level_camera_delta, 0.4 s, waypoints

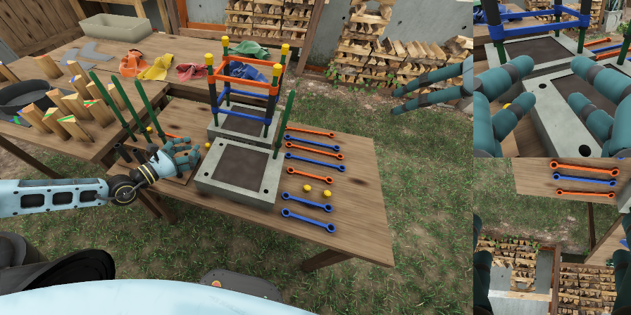R 378 206 284, 17 87 47, -97 8 22, 112, tips 19 -66 131, 19 66 131, -19 66 131, -19 -66 131. L -144 444 376, 68 10 72, 73 0 -69, 29, tips 19 23 131, 19 -23 131, -19 -23 131, -19 23 131. Base. Camera 631, 0 80 61, 100 0 0

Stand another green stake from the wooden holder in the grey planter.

R500500500t500500500i500500500m500500500r500500500 L482501499500496500500t500500500i500500500m500500500r500499500
